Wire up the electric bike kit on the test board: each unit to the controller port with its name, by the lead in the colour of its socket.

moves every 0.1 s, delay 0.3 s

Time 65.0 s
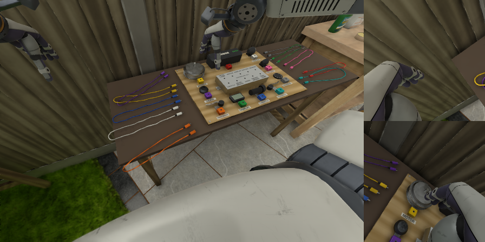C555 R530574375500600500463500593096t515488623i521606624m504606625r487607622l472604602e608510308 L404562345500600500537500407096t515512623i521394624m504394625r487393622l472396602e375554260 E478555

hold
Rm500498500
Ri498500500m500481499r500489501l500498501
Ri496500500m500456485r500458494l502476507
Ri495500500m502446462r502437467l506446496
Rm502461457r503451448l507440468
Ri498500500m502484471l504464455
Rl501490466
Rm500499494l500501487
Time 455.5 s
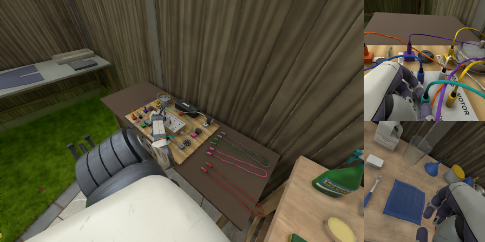C544 R636589173500600500585500552006t518532606i518562608m507544574r490540566l478539559e563573106 L463676448535574558582506443001t520465606i518442608m507455563r490457555l478458551e482626327 E558543

L501502500t502476483i506524483m500499499
L501500500t501480487i505521487l500499500
L501498500t500484490i503517490
L501498500t500487493i503514493
Lt500488493i503512493l501500500
Lt500489495i502511494m500501501
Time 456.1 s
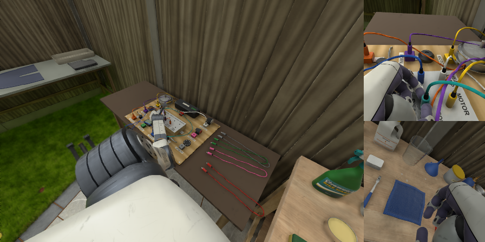C544 R636589173500600500585500552006t518532606i518562608m507544574r490540566l478539559e563573106 L464676447534574557582505444002t519465607i518442608m507454562r490457555l478458551e483626326 E558543

Lt500490495
L500498501500500500500t500491495i498510494
Lt501493497i501507496
Lt501496498i501505497r500500501l500501501
Lm500500501r500501502
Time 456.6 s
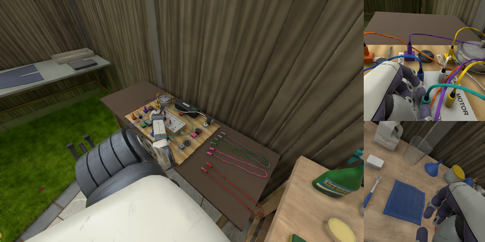C544 R636589173500600500585500552006t518532606i518562608m507544574r490540566l478539559e563573106 L464675447535574557582505444002t517465607i518442609m507455562r490457555l478458550e483626326 E558543

L500500500t500499499i500501498m500501505r500502503l500501501
Lt500502499i500497498m500502508r500501505l501503505
Lt500503500i499495499m500500506r500502508l501502505
Lt501503500m500499504r500501506
Lt501503500i500498500m499499503r500501504
Ll500500502
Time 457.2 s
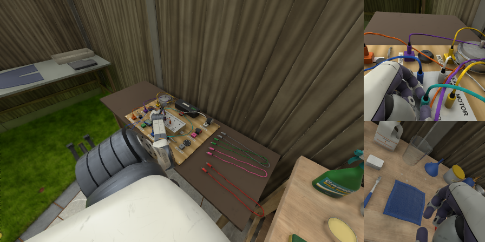C544 R636589173500600500585500552006t518532606i518562608m507544574r490540566l478539559e563573106 L464675447535574557582505444003t517467606i518440608m507457569r490458560l478461554e483626326 E558543

L501500499t500502500m500500502
L499495495
L496487489m500500502l501500502
L493478482
L494472477499501501500e494514474
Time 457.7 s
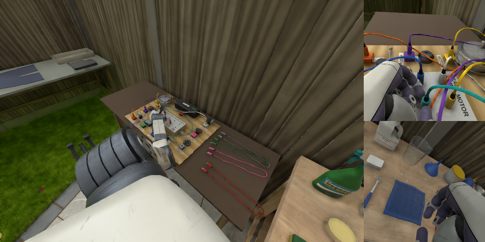C544 R636589173500600500585500552006t518532606i518562608m507544574r490540566l478539559e563573105 L464675447535574557582505443007t518468606i518437608m506456573r490460566l478461558e483626326 E558543

L503469473498504504500t500499500
L517467471497508508500
L529468469496510511500
L536470467496511513500
L540474466496511513500
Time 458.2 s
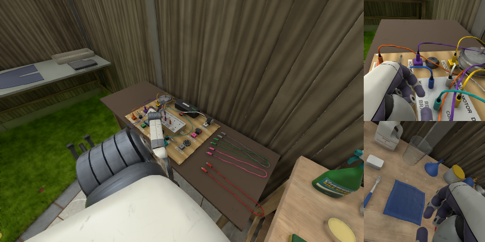C544 R636589173500600500585500552006t518532606i518562608m507544574r490540566l478539559e564573106 L463663437534577555580507441008t518469606i518437608m506456574r490460566l479461560e481631316 E558543

L541479465495511512500
L543485464495511512500
L544491463495511512500e507506472
L545495462496511512500e492506474
L544496462496510511500e476506480
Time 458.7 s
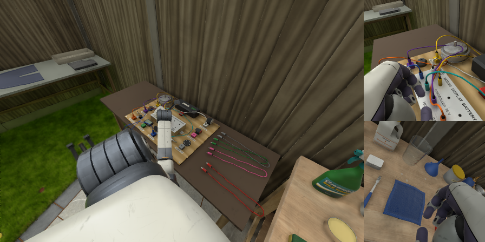C544 R636589173500600500585500552006t518532606i518562608m507544574r490540566l478539559e563573106 L480650420525586543566517427007t518469606i518437608m506456574r490460566l479461560e486636302 E558543

L544497461495510511500e466504487
L544497462495510511500e465501497
L545497462495511511500e466498505
L545497463496510511500e470497514
L545497462496510511500e477495520
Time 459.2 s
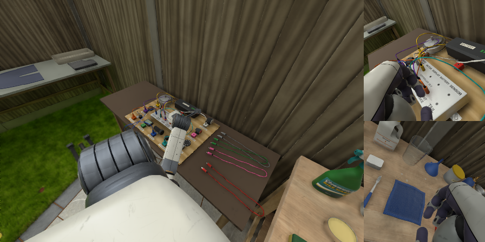C544 R636589173500600500585500552006t518532606i518562608m507544574r490540566l478539559e563573106 L501648400514593534548523416007t518469606i518437608m506456574r490460566l479461560e481639291 E558543

L544498462495510511500e490496521
L544497462495510511500e502496521
L545497462495510512500e514498516
L545497463496510512500e524499509
L545497463495510511500e532500503
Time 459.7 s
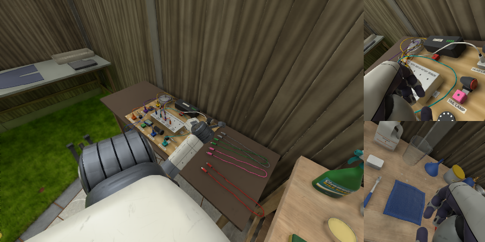C544 R636589173500600500585500552006t518532606i518562608m507544574r490540566l478539559e563573106 L523646381501597526529524407007t518469606i518437608m506456574r490460566l479461560e469637296 E558543

L545497462495510511500e535500500
L545496461495510511500e537499499
L545497462496510511500
L544497462496510511500
L544497462496510511500e541495487
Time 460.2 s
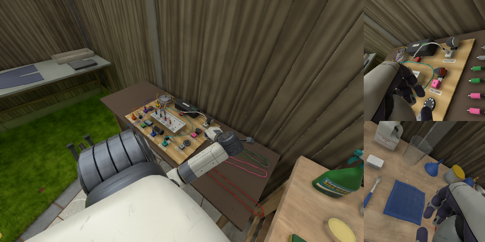C544 R636589173500600500585500552006t518532606i518562608m507544574r490540566l478539559e563573106 L544645362486597520508521403007t518469606i518437608m506456574r490460566l479461560e480637300 E558543

L543497462495509511500
L538497467496508509500
L530498474497507507500
L519499484498505505500
L508500493499502502500
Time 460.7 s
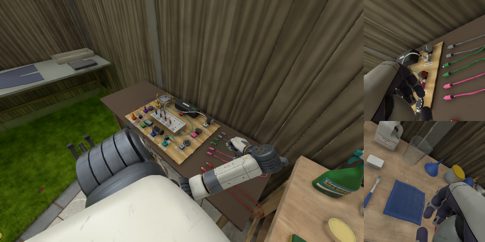C544 R636589173500600500585500552006t518532606i518562608m507544574r490540566l478539559e563573106 L565643343470594517489514402007t518469606i518437608m506456574r490460566l479461560e500635296 E558543

hold
L500500500
hold
R500500499 L500500499
B498504497
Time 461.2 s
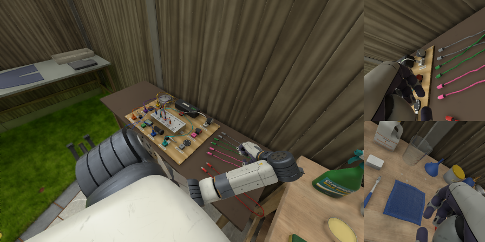C544 R636589173500600500585500552006t518532606i518562608m507544574r490540566l478539559e563573106 L571642337466593517483512402007t518469606i518437608m506456574r490460566l479461560e508632293 E558543

B496513490
B494523483
B491532476
B488540470
B486547465
B482553460
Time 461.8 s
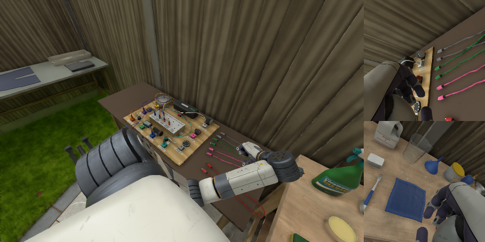C544 R636590173499600500585500552006t518532606i518562608m507544574r490540566l478539559e562573107 L571642337466592517483512402007t518469606i518437608m506456574r490460566l479461560e507632294 E558544

B478558456
B476561453
B472563451
B468564450
B467562450
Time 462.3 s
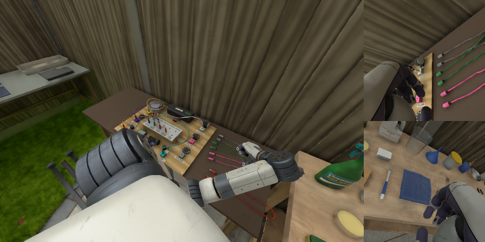C544 R636589173500600500585500552006t518532606i518562608m507544574r490540566l478539559e563573106 L571643337466592517483512402007t518469606i518437608m506456574r490460566l479461560e507632294 E558543

B466561450
B465556453
B465550456
B467544460
B470538465
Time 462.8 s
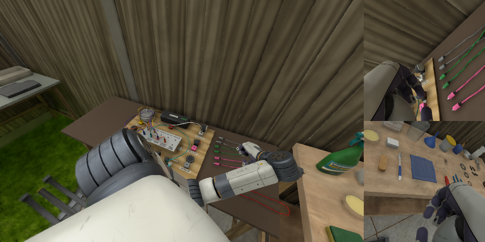C544 R636589173500600500585500552006t518532606i518562608m507544574r490540566l478539559e563573106 L571642337466593517483512402007t518469606i518437608m506456574r490460566l479461560e508632293 E558543

B473532470
B479525476
B484518483
B490509490
hold
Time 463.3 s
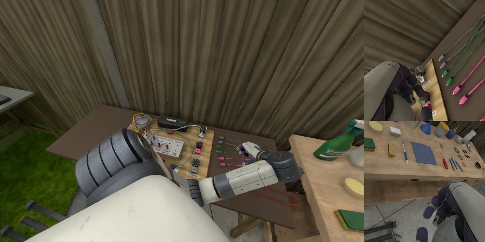C544 R636589173500600500585500552006t518532606i518562608m507544574r490540566l478539559e564573106 L572642337466593517483512402007t518469606i518437608m506456574r490460566l479461560e509632293 E558543

hold
hold
hold
R498499501
hold
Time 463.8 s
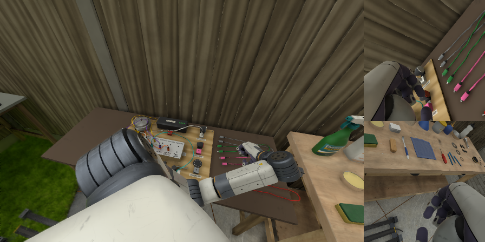C544 R636589173500600500585500552006t518532606i518562608m507544574r490540566l478539559e563573106 L571642337466593517483512402007t518469606i518437608m506456574r490460566l479461560e508632294 E558543

hold
hold
hold
hold
hold
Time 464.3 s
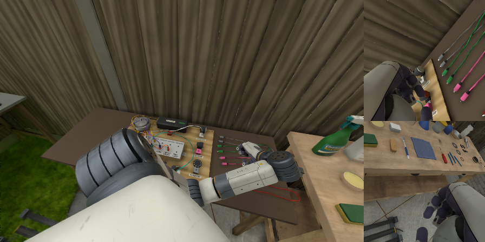C544 R636589173500600500585500552006t518532606i518562608m507544574r490540566l478539559e564573106 L571642337466593517483511402007t518469606i518437608m506456574r490460566l479461560e508632293 E558543

L500514500499502502500t500502500i500498500
L500529500498504505500
L500544501497506507500
L501547502497507507500
L500550501497507508500
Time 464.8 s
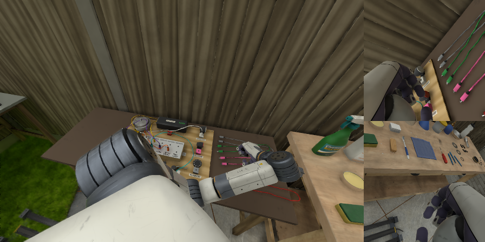C544 R636589173500600500585500552006t518532606i518562608m507544574r490540566l478539559e563573106 L572644337466592517482511402008t518469606i518436608m506456574r490460566l479461560e508633293 E558543

L500548501498507508500
L500543500498506507500
L500533500498505505500
L500518500
L500507500
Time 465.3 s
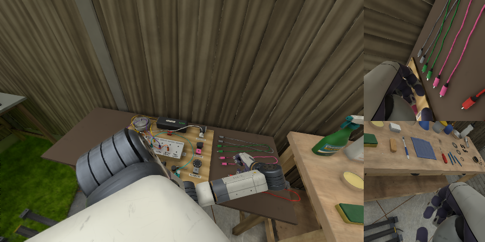C544 R636589173500600500585500552006t518532606i518562608m507544574r490540566l478539559e563573106 L571666337455588517471503404010t518471606i518435608m506456575r490460566l479461560e504634292 E558543

hold
hold
hold
hold
hold
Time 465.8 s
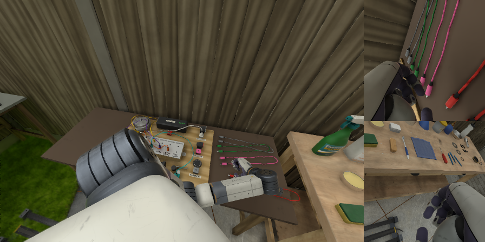C544 R636589173500600500585500552006t518532606i518562608m507544574r490540566l478539559e563573106 L571675337452586517467500406010t518471606i518435608m506456575r490460566l479461560e504634292 E558543

L501499501
hold
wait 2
L501506500501500505500
L502512500503500510500e514494506
L503518500505499515500e522489512
